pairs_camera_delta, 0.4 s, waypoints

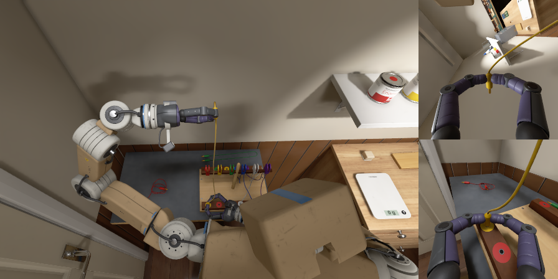R -12 286 959, -87 -17 45, 41 -76 51, 5, tips 0 -12 129, 0 9 130. L 23 -59 525, 99 -3 13, -13 9 99, 4, tips 0 12 129, 0 -9 130. Base. Camera 1012, 0 -57 -82

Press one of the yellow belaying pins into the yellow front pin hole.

R: position x=+1 y=+9 z=+12 rotation rx=-0.2 ry=+0.2 rz=-0.1 grip=-5 thumb thumb_x=+0 thumb_y=+17 thumb_z=-12 index index_x=+0 index_y=-26 index_z=-21 | L: grip=-4 thumb thumb_x=+0 thumb_y=-15 thumb_z=-8 index index_x=+0 index_y=+27 index_z=-26 | base forward=+0 left=+0 turn_left=+0.0
